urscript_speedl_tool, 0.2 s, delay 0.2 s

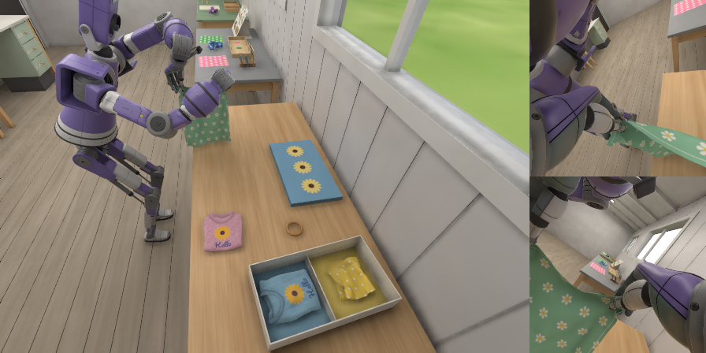R -182 522 1120, -6 86 50, -10 -50 86, 0, tips 20 46 125, 21 58 127, 6 41 122, -13 47 122. L -364 521 1091, 9 99 -6, 80 -11 -59, 0, tips 19 -49 124, 26 -57 127, 5 -46 125, -12 -47 122. Base. Camera 841, 3 70 71, 100 -4 0

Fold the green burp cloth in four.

speedl(in_tool([-0.004, -0.038, -0.005, 0.00, 0.00, 0.00]), a=5) # right
rq_move(254) # right
set_thumb([0.000, 0.000, 0.000]) # right
set_index([0.000, 0.000, 0.000]) # right
set_middle([0.000, 0.000, 0.000]) # right
set_ring([0.000, 0.000, 0.000]) # right
speedl(in_tool([-0.023, 0.021, 0.018, 0.00, 0.00, 0.00]), a=5) # left
rq_move(254) # left
set_thumb([0.000, 0.000, 0.000]) # left
set_index([0.000, 0.000, 0.000]) # left
set_middle([0.000, 0.000, 0.000]) # left
set_ring([0.000, 0.000, 0.000]) # left
set_base([0.000, 0.000, 0.00])
